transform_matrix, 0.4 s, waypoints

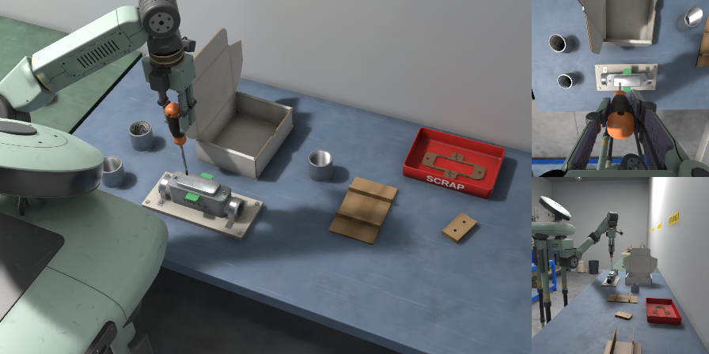R 571 36 260, -1 0 -100, -1 -100 0, 31. Base. Camera -342 -640 1249, 61 32 -72, 43 -90 -5
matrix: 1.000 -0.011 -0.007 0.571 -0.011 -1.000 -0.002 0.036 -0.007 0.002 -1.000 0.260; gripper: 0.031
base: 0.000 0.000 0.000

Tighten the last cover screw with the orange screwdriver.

matrix: 0.626 0.780 -0.002 0.572 0.780 -0.626 0.001 0.066 -0.001 -0.002 -1.000 0.259; gripper: 0.000
